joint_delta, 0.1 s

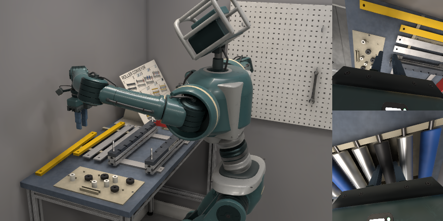R joints 110 93 -128 87 -90 72 -6, 335 -589 829, 0 0 -100, 0 -100 0, 31. L joints 106 25 -106 77 -74 85 49, 539 127 986, 0 1 -100, -1 -100 -1, 26. Torso joints 367. Base. Camera -354 1345 1586, 37 -86 -34, -92 -40 1

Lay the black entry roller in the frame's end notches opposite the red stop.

R520520549518484568502470 L500500500501500500500500 B500500500
